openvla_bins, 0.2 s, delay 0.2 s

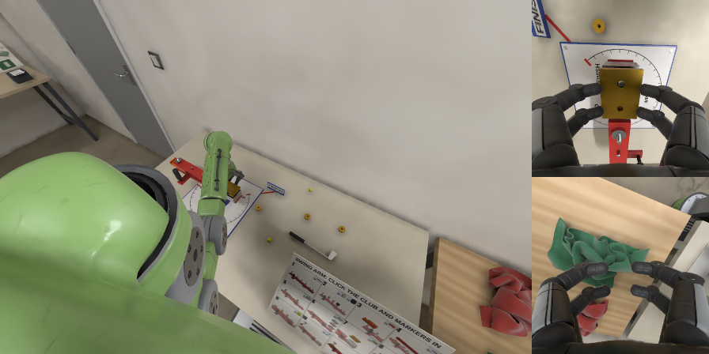R 653 597 392, 0 61 79, -98 -17 13, 28, tips 18 -22 130, 18 22 130, -18 22 130, -18 -22 130. L -161 45 847, 0 63 78, -52 66 -54, 47, tips 18 32 135, 18 -31 134, -18 -31 134, -18 31 134. Base. Camera 870, 0 -61 -79

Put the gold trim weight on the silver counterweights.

128 128 128 128 128 128 57 128 128 128 128 128 128 128 128 128 128 128 128 128 130 131 128 128 128 65 128 128 128 128 128 128 128 128 128 128 128 128 128 128 128
